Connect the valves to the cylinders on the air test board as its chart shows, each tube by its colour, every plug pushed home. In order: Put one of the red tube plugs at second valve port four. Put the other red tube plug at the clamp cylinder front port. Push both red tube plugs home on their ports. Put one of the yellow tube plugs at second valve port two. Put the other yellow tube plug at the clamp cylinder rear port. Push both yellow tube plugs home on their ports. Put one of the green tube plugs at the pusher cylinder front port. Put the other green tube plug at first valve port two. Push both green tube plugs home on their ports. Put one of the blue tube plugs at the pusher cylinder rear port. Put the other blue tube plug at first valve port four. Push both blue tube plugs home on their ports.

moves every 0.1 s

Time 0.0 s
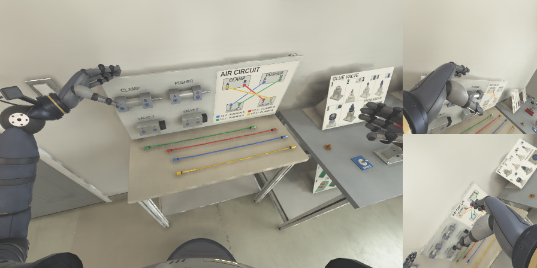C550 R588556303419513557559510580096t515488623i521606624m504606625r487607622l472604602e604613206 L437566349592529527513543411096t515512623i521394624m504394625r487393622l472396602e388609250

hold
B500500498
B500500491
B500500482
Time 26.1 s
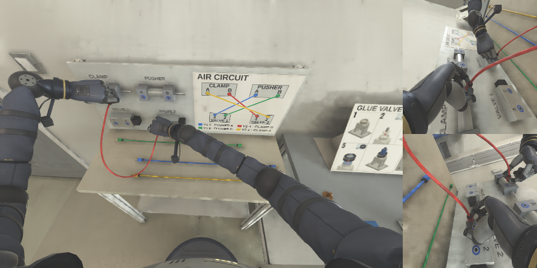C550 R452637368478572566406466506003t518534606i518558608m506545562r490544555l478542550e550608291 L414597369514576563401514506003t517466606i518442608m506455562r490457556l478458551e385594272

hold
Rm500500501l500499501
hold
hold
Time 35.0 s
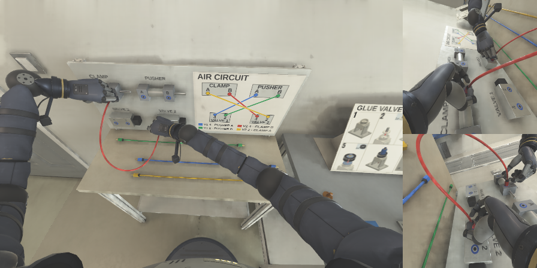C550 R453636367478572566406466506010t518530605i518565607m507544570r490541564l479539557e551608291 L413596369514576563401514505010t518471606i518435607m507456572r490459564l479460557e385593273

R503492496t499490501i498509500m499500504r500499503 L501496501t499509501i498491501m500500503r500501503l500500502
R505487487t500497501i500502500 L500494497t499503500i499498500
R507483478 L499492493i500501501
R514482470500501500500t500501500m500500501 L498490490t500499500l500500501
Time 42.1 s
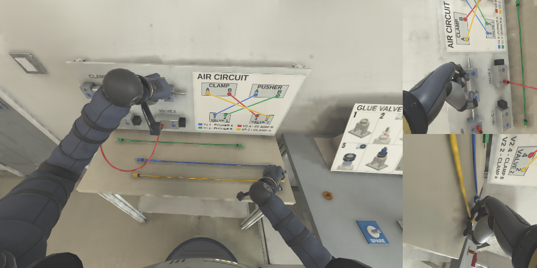C550 R584661315576564496506500600002t518534605i520558607m506543571r490540563l479540557e589626225 L461584354455574551424498435017t517476606i517430608m507456574r490460566l479461560e406595293

R500496500t501510496i501490495m500500497r500500497l500500498 L505500500503498497500
R501492500t501509496m500500497r500500497l500500498 L509500499505497495500
R501489500i502491495m500500497r500500497l500500498 L513500498507495494500
R504489500m500500497r500500497l500501498 L516505496508493494500
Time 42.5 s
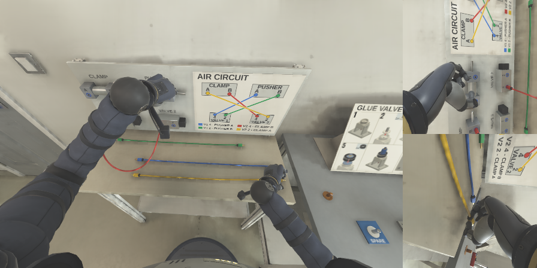C550 R584657315576564496505500600002t518534606i518558608m506543567r490540560l479540554e589626225 L466584354457573554429510431017t517476606i517430608m507456574r490460566l479461560e409598292

R510490500t500508496m500500497l500501498 L517515491509490494500
R516492500e514493499 L515526485507487496500
R521493499m500501497r500501498l500501498e517491498 L509536479503486499500
R523494499e517490496 L505542476500486502500
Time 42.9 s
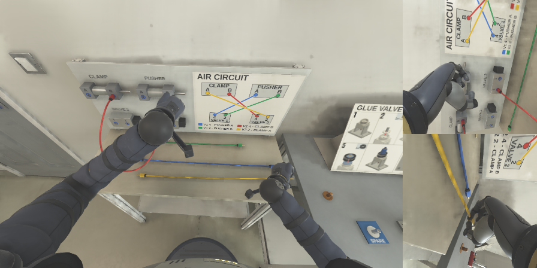C550 R592654315576564496505500600003t518534606i519558608m506544564r491540557l478541552e594623224 L470596346451571551443518420017t517476606i517430608m507456574r490460566l479461560e414607287

R524495499 L501544475498486504500
R525495500m500501499r499501499 L499544476497487504500
R525495500 L498545477496487505500
R524495500 L498544477496487505500e513521477
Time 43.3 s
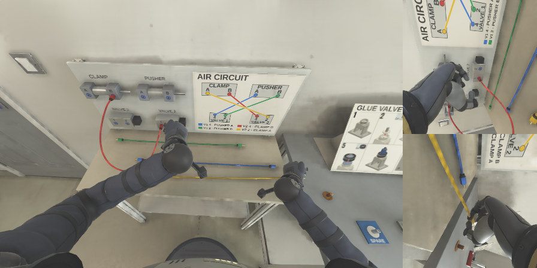C550 R603652314576564496505500600003t518534606i519558608m506545563r490541556l478542551e601619222 L469616336437569536460511409017t517476606i517430608m507456574r490460566l479461560e419616278

R523495500r500502499 L497544477496488505500e519527466
R521495500 L497545477495488505500e523530455
R518496499 L496545478495488504500e526527451
R516496499 L494544481497488504500e521519457
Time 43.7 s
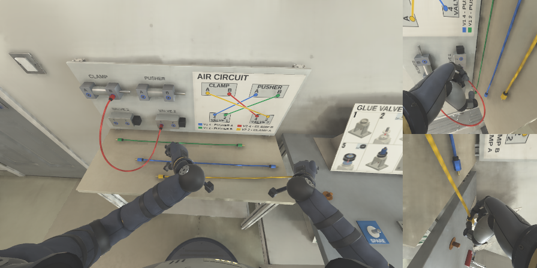C550 R611650314576564496505500600003t518534606i519558608m506545563r490543556l478542551e607614220 L467635325428567519477503403017t517476606i517430608m507456574r490460566l479461560e428627261

R514497500 L492542484497488504500
R513497500 L490537489498490502500
R511498500 L489531496499492501500
R508498500 L489524499500494500500
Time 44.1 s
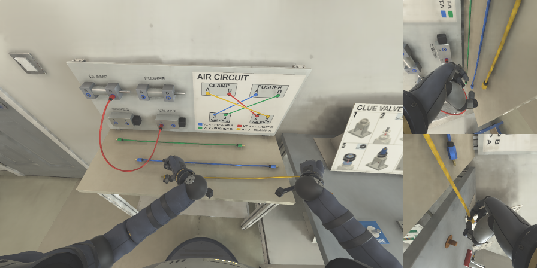C550 R617649314576564496505500600003t518534606i519558608m506545563r490543556l478542551e610611219 L463650321424564507491500400017t517476606i517430608m507456574r490460566l479461560e431630251

R507499500 L492517500500495500500
R505499500 L495510500500497500500
L498504500
hold
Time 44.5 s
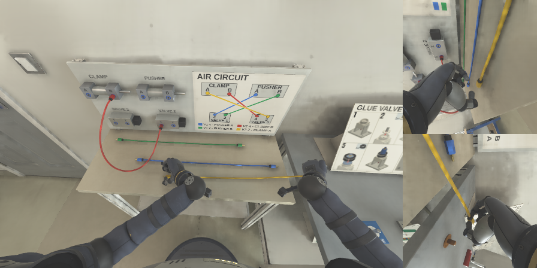C550 R618649314576564496505500600003t518534606i519558608m506545563r490543556l478542551e611610218 L461654321424564504495500400017t517476606i517430608m507456574r490460566l479461560e431631250

hold
hold
L502508499500499500500
L504516498500497500500
L504517498
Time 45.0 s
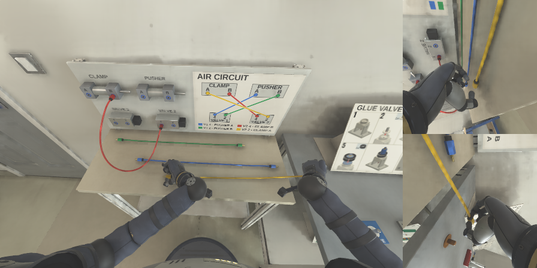C550 R618649314576564496505500600003t518534606i519558608m506545563r490543556l478542551e611611218 L462658320423564502497500400017t517476606i517430608m507456574r490460566l479461560e432631249

L502513499
L500507499
hold
hold
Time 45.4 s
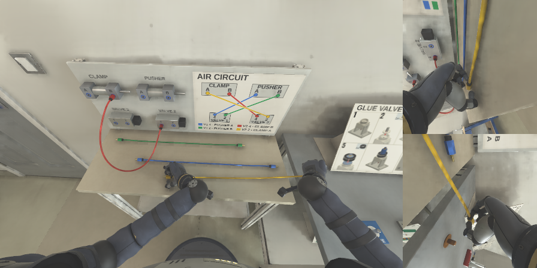C550 R618649314576564496505500600003t518534606i519558608m506545563r490543556l478542551e611611218 L462661320424564502497500400017t517476606i517430608m507456574r490460566l479461560e433631248

hold
Lt501496500i501504500
Lt501495500i501505500
Li501505500
Li500505500
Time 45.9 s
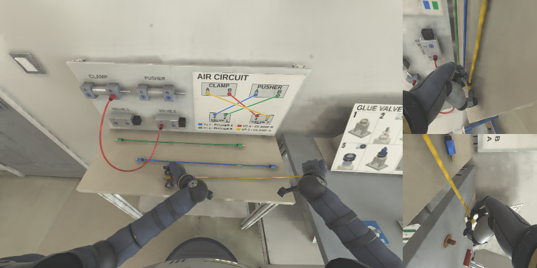C550 R618649314576564496505500600003t518534606i519558608m506545563r490543556l478542551e611611218 L462661320424564502497500400011t517472606i518435608m507456574r490460566l479461560e433631248

Li500505500
Lt500499500i500505500
Lt500497500i501505500
Lt500496500i501505500
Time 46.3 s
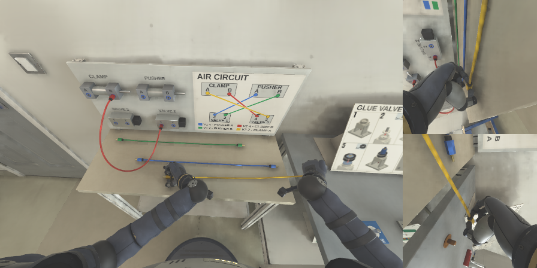C550 R618649314576564496505500600003t518534606i519558608m506545563r490543556l478542551e611611218 L462661320424564502497500400007t517470606i518440608m507456574r490460566l479461560e433631248

Lt500496500i500505500
Lt501497498i501504498
Lt501489494i502511493m500500498r500500498l500499498
Lt502481489i504518487m500500497r500500497l501500497
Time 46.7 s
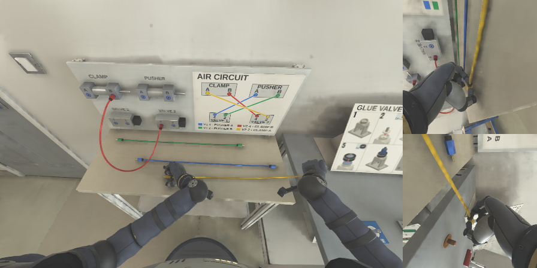C550 R618649314576564496505500600003t518534606i519558608m506545563r490543556l478542551e611611218 L462661320424564502497500400004t517468606i518442608m507456573r490460565l479461559e433631248

Lt502481489m500500497l501500497
L500495500t503480487i505519486m500500497r500500497l501500497
L501490500m500500497r500500497
L502487501t501484490i503516489m500500497l500500498
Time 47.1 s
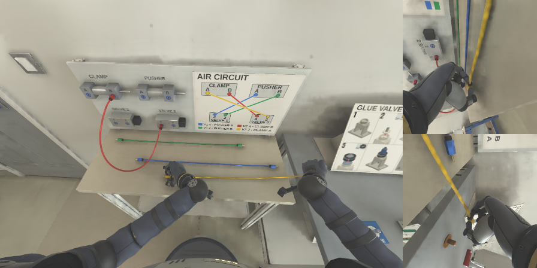C550 R618649314576564496505500600003t518534606i519558608m506545563r490543556l478542551e611611218 L462659320424564502497500400003t519467607i518442608m507456569r490460561l479461556e433631248

L502488501t499488493i502512493m500500497r500500497l500500498
L501493500t498492495i502509495m500500497l500500498
L500497500m500500497r500499497l500499498
Lm500500497l500499498
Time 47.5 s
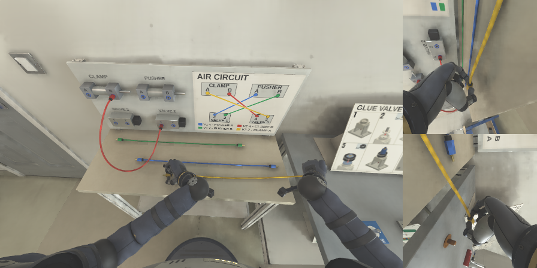C550 R618649314576564496505500600003t518534606i519558608m506545563r490543556l478542551e611611218 L463656320424564502497500400003t519467607i519442608m507456566r490460559l479461553e433631249

hold
R500499500 L500499500m500499498r499499499l500499499
R500494504500499500500 L501492503500502500500e497498506
R501488509499498500500 L502482508500504500500
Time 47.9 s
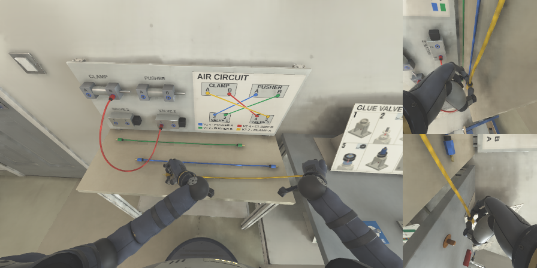C550 R618648315577564496505500600003t518534606i519558608m506545563r490543556l478542551e611610219 L463654321424564503496500400003t518467607i519441608m507455563r490459557l478459552e433631250

R500481514498496500500 L502471513499506499500r500499499l500499499
R499475519497495500500 L503462516498508499500
R496471522496493501500e512491524 L504455517498511499500
R492470524495491501500e512490527 L505452519498513498500
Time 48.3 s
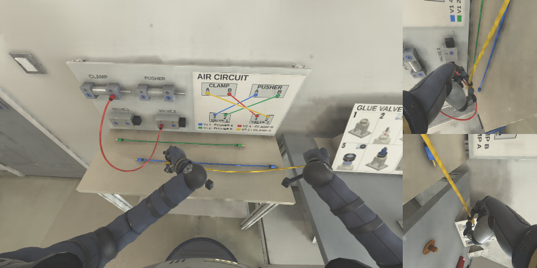C550 R618638323576564499497505600003t518534606i519558608m506545563r490543556l478542551e615608227 L465639327425565511484498401004t518467607i519441608m507455563r490458556l478458551e432629258

R488469524495490501500t499508496i502490494e508491529 L504451520498516498500
R485468524494489501500 L504451519498517498500t500491495i502511494r500499500
R483469524494489501500 L504453519498518497500t500489493i502513492e495486529
R483470523494489501500 L504454519498518497500t501487492i502515491
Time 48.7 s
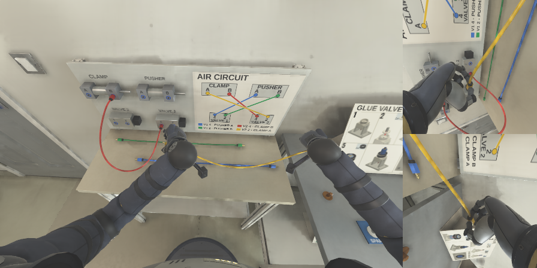C550 R611624334575565506481513597003t517534606i519558608m506545563r490543556l478542551e618604240 L467618336432569527459496409003t518467606i521442608m507455563r490457556l478458551e431624270

R482471523494489501500 L502455518498518498500t501485490i501516489
R480473522494488501500 L501457517498518498500t502483489i502518487
R474476520495487502500t500509496i501489494 L496459517498518497500t502481487i505520486
R469478518496487502500t501511494i502487492 L491462517498518497500
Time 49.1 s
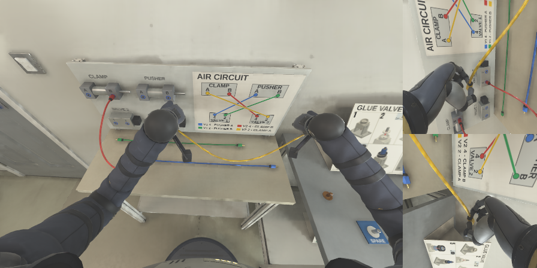C550 R602613343573567513464521591003t517534606i519558608m506545563r490543556l478542551e616602254 L468599345444572542436495423003t519467607i518442608m507455563r490457556l478458551e429617281

R461482516497486503500 L485466515498518497500
R455487514498485504500t500508496i502490494l500500499 L480471513498518497500
R451494510499486504500 L474479510499516498500
R449500506500487505500 L470486508500513498500
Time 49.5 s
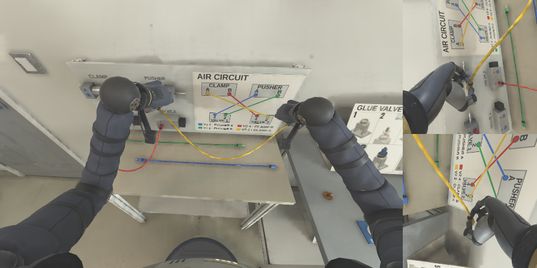C550 R583607350565571525445522580003t517534606i518558608m506545563r490543555l478542551e610603266 L460586351459574553418496443003t519467607i518442608m507455563r490457556l478458551e422611286

R448505502501487506500 L467493505500511497500
R449508499502488506500 L466498503500510498500
R449510498503488506500 L465501502500509498500t500482488i504519487
R450511498503488506500 L465502502500508498500t499486491i503515491m500499499r500499499e480501485
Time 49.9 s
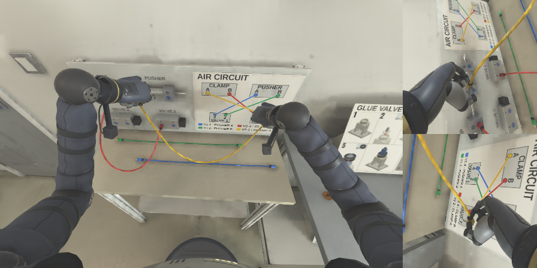C550 R560610351553575539429515569003t517534606i518558608m506545563r490543555l478542550e602608270 L446585353470576558410499456003t519467607i518442608m507455563r490457556l478458551e411610281

R450512498502488506500 L465502502500508498500t498491494i502511494m500499498r500499498l500499499e482500486
R450512498502488506500 L466501503500508498500t498492494i501509494m500500499r500499499e482498487
R450511499503488506500 L465502503500508499500e483496488
R449511498503488506500 L465502502500509499500t500493495i502510494m500500501l500501501e484496490
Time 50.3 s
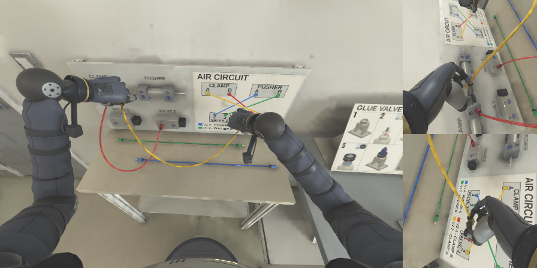C550 R538616351539578550417506555003t517534606i518558608m506545563r490543555l478542550e593613271 L431586355480576562405501468004t517466606i518441608m507455561r490456555l478457550e403609275

R449511498502488506500 L465502502500509498500e485495492
R450511499502488506500 L465501502500508498500e486493494
R450511499503488506500t501510495i503488493 L465501503499508499500e487492496
R450512498503488506500t501512494i503486491l500500501 L465502503499508499500
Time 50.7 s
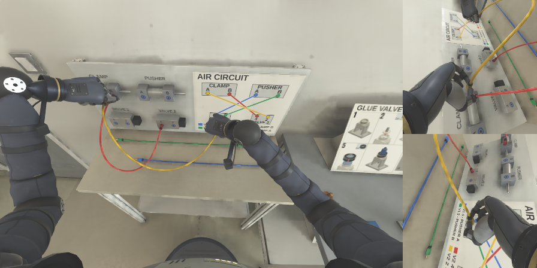C550 R515621351523578558408497540003t518534606i520558608m506545563r490543555l478542550e583617272 L416586356490577564402503481004t517467606i518441608m507454562r490456555l477458551e397607272

R450512498502488506500t501514492i502484489 L465501502500508498500
R450511499502488506500t502517491i500483489 L465501502500508498500
R450511500502489507500t502519489i502481486 L465502503500508499500
R450512501503489507500i504480486 L466503504500508499500e485484501
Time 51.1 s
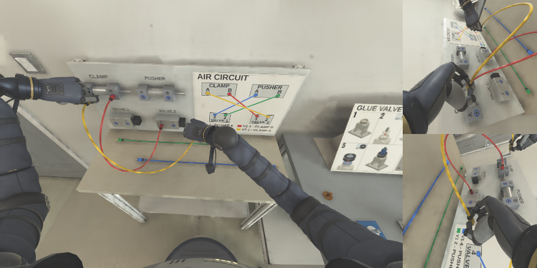C550 R492626351505578563403488523003t518534606i518558608m506545563r490543556l478542551e573619274 L401587357500577564400506493004t517467606i518441608m507454562r490456555l477458551e391601272

R451513503503489507500 L468505506500508498500e482480499
R453514506503489508500t502519489 L470507508500508498500
R460515514502492510500 L479511512500506497500
R470516522501495511500 L490516517500503496500
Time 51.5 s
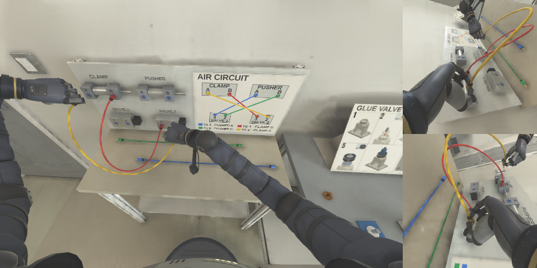C550 R471632354487575565403476508003t518534606i518558608m506545563r490543556l478542551e563619278 L389591361511576564401510505004t517467606i518441608m507454562r490456555l477458551e386594274

R483513526501497510500 L498516521500501497500
R494509526501499507500 L502511522500500498500
R500503522 L503505518t500492495i502511494r500501501l501500500
R501500515t501518490i504482487l501500500 L502501513
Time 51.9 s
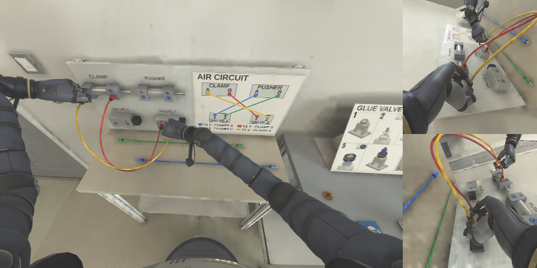C550 R466636364478572566406466506003t518534606i518558608m506545563r490543556l478542551e560615283 L389596369515576563401514506004t517467606i518441608m507454562r490456555l478458551e388591280

R501499507t500514493i503485490m500500499l501501499 L501499506t500493495i502510494
Rt500509496i502489493r500501499l500501499
Rt500507497i502490494 L500499500
hold
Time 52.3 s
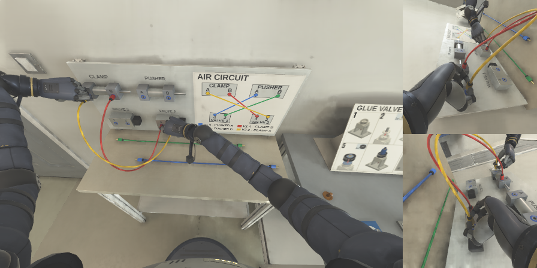C550 R466636367478572566406466506003t518534606i518558608m506545562r490544555l478543550e560614285 L389596371514576564401514506004t517467606i518441608m507454562r490457556l478458551e389590281

Rt500508496l501499500
hold
Rm500500501r500499501
R500501499
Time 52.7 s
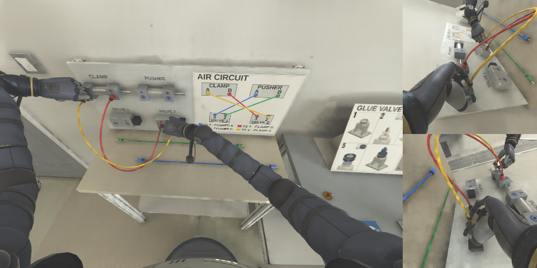C550 R466636367478572566406466506003t518533606i520558608m506545562r490544555l478542550e560614284 L389596371514576564401514506004t517467606i518441608m507454562r490457556l478458551e389590281

hold
hold
hold
R501500502 L500501501
R502500503 L499501503
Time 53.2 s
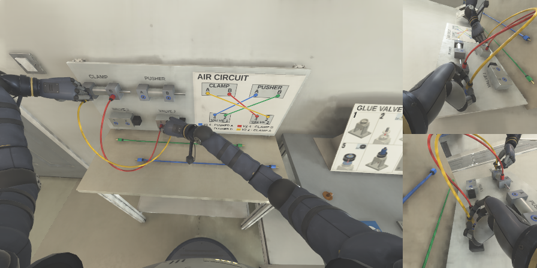C550 R466636367478572566406466506003t518533606i520558608m506545563r490543556l478542550e560614285 L389596372514576564401514506004t517467606i518441608m507454562r490457556l478458551e389590281

R502500504 L499500503
R501499503 L500500502
R501499503 L501500502
R501499503 L500500503
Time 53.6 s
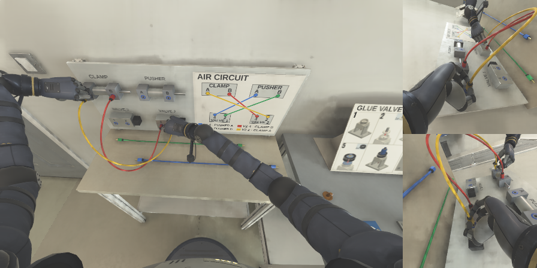C550 R466636368478572566406466506003t518533606i520558608m506545563r490543556l478542550e560613286 L389596373514576564401514506004t517467606i518441608m507454562r490457556l478458551e389590282

R501499503 L500500503
R501500503 L500500504
R501500504 L500500505
R501500506 L500500506t501492496i503512494
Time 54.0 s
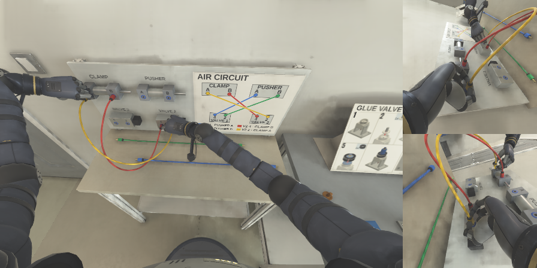C550 R467636370478572566406466506003t518533606i520558608m506545563r490543556l478542550e560612287 L389596375514576564401514506004t517467606i518441608m507454562r490457556l478458551e390588284

R501500507t501510495i501488493l500500501 L500500507t501490494i503514492
R501501507t501513493i501487491 L500501507t500488493i502515491
R501501506t501515492i501485490 L501501506t501485492i501516490
Rt501517491i500484489 Lt501483490i503518488
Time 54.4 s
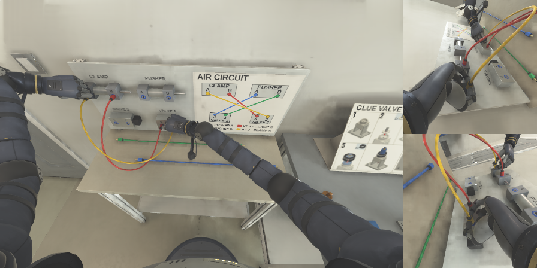C550 R467636371478572566406466506003t519534606i521558607m506545563r490543556l478542551e560611288 L389596376514576564401514506004t518467606i520441608m507454562r490457556l478458551e390587286

R501500504t502518490i502481487 Lt501481488i503520486
Rt502519489i504481486
Rt501515492i503485490 Lt501485491i503516490
R501500503t500505498i501494497 L500501503t500495497i501506497
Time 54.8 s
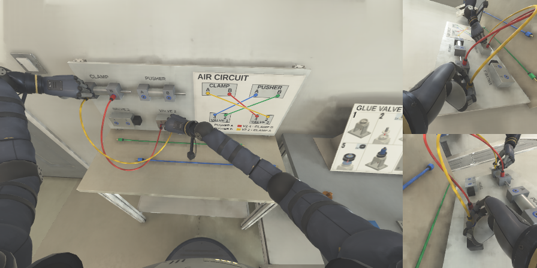C550 R467636371478572566406466505003t519534606i519558607m506545563r490543556l478542551e560611289 L389596376514576564401514506004t518467606i519441608m507454562r490457556l478458551e390588286

R500500502t500499500i500501500 L500500502t500501500i500499500
R499500501t500497501i499502500 L499500501t500503500i501498500
R499500500t499496500i499503500 L500500500t500504500i500496500
R499500499t499495501i499504500 L499500498t499505500i499496500
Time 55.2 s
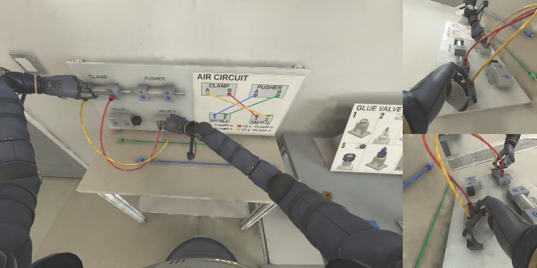C550 R466636371478572566406466506007t519531606i518560607m506545563r490543556l478542551e559611287 L389596376514576564401514506007t518469606i519439608m507454562r490457556l478458551e390588285

R499500496t499495500i500506500m500499505r500498504l501498502 L499500495i499495500m500501505r500501502l500501504
R500500488t499499500i499504500m500498507r500499504l501497503 L499501488t499501500i499497500m500501506r500502507l500501503
R501500482m500498507r500498507l500499504e503513486 L499501482m500500506r500501504l501502506
R501500484m500500506l500499503e502512487 L499500484m499500506r500501502l500501503
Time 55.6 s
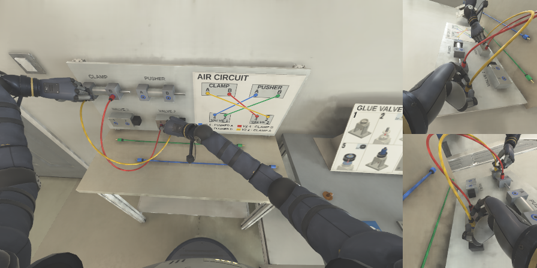C550 R466636366478572566406466506011t518528606i517565607m506543569r490541560l478539554e560614284 L388596371514576564401514506012t517472606i518435608m507455568r490459561l478460554e389591281

R500500490m500500505r500500504e501506492 L499500490m499501505r500500502l500500503
Rr500500502l501500502e500502497 L500500496m500501504l500500502
Rr500500502l501500502 Lm500501503
Lr500500502
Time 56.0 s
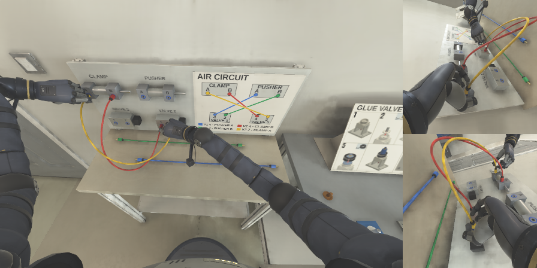C550 R466636364478572566406466506011t518528606i517565607m506543574r490541565l479539557e560616282 L388596368514576564401514505011t517472606i518435608m506456573r490459563l478460558e388592279

R501499500l500500502 L501500501m500500501l501500501
Rt500504500i500496500r500500501l500500502 Lt500496500i500504500r500501503l501501502
Rt500505500i501495500 Lt500495500i500505500
Li500505500l500500501
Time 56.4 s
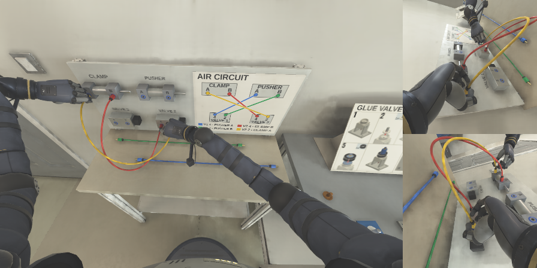C550 R466636364478572566406466506007t518531606i518563608m506543574r490541566l479539559e560616282 L388596369514576564401514506007t517469606i518437608m506457574r491460566l479461560e388592279

Ri501495500 Li500505500
Ri500495500 Lt500498500i501505500
Rt500501500i500495500 L500499499i501505500
Rt500502500i500495500 Lt500498500i501505500
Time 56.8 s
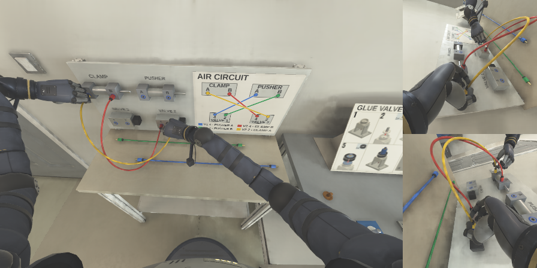C550 R466636364478572566406466506001t518534606i518557608m506543574r490541566l479539559e561616282 L388596369514576564401514506001t517466606i519443608m506457574r490460566l479461560e388592279

Rt500503500i501495500 Lt500497500i500505500
Rt500504500i501495500 Lt500497500i500505499
Ri501495499 Lt500497500i500505499
Rt500504499i501495498 Lt500496499i501506498
Rt500503497 Lt500496499i500501499
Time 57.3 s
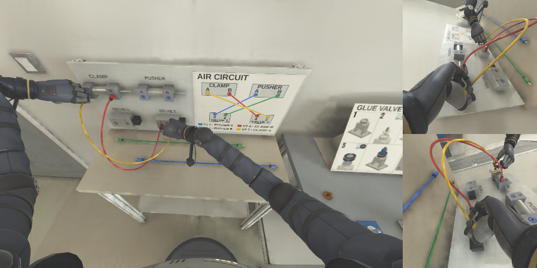C550 R466636364478572566406466506000t518536607i519554609m506543574r490541566l479539559e560616282 L388596369514576564401514506000t517464607i519447609m506457574r490460566l479461560e388592279

Rt501512492i502487491m500500498r500500498l500500498 Lt500496498i501505497
Rt503520487i504481486m500500497r500500497 Lt502487492i503513491m500500497r500500498l500500498
Rt503522485i504480484m500500497l501500497 Lt503480487i505520485r500500497
Rm500500497r500500497 Lt503478485i505521483m500500497l501500497
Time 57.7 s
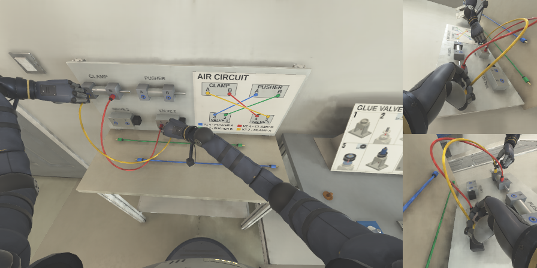C550 R466636364478572566406466506000t518537606i519551607m506543571r490541564l479539557e560616282 L388596369514576564401514506000t518463606i519447608m506457572r491460565l479461558e388592279

Rt503521486m500500497r500500497l501501497 L500500500m500500497r500500497
R500500502m500500497 L501500503m500500497r500500497l501499497
R501500505m500500497r500500497l500500498 L501500506m500500497
R501500509m500500497l500500498 L501500509m500500497r500500497l500500498
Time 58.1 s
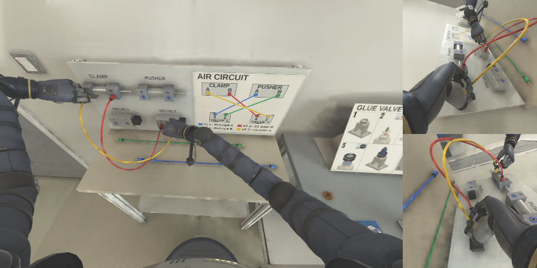C550 R466636365478572566406466506000t518538606i519551607m506543568r491541561l479540554e560615283 L388596370514576563401514506000t518462606i519447608m507456569r491460561l479460555e388591280

R502500512m500500497r499500497l500500498 L501500512m500500497l500500498
R502500515m500500497l500501498 L501501515m500500497r499500497l500500498
R502502517i504481486m500501498r500501498 L502502517500500500500m500500497l500499498
R503502518m500501498l500501499 L502503519r500499498l500499498
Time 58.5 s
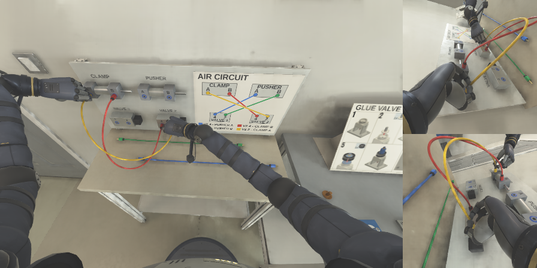C550 R466636369478572566406466506000t518538605i520551606m506544564r490541558l479540552e560613288 L388596374514576564401514506000t518462605i519448607m507456565r490460558l479460553e389589285

R502503518m500501499r500501499l500501499 L501503518m500499498
Rt502520488m500501499r500501499 L501502517i504520486
Lm500499499r499499499l500499499
Rr500501499l500501500
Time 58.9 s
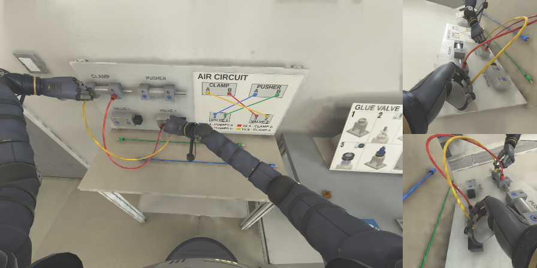C550 R466636370478572566406466506000t519538604i520551606m506545563r490542557l478541551e560613289 L388596375515576563401514506000t518462605i520448607m507455563r490459557l478459552e390589287

Rr499501499 L501503517r499499499
R503502514 L501503515r500498499
R502501507 L500502508
R502500500 L500501501
